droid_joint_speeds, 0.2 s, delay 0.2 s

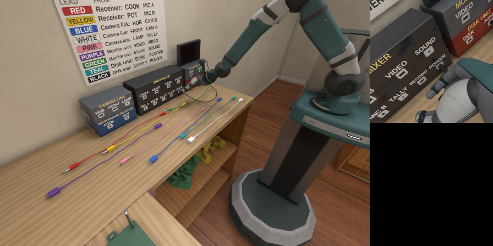R joints 75 37 112 -20 92, 254 -610 103, 74 -46 -49, -66 -64 -40, 13, tips 15 27 124, 15 67 125, 7 43 74. Torso joints 650. Base. Camera 880 -37 540, -59 -53 -62, -67 75 0

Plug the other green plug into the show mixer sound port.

[-0.12, 0.34, -0.55, 0.24, -1.30, 0.86, 0.000, 0.000, 0.000, 0.000, 0.000, 0.000, 0.000, 0.000, 0.000, 0.000, 0.000, 0.000, 0.00]
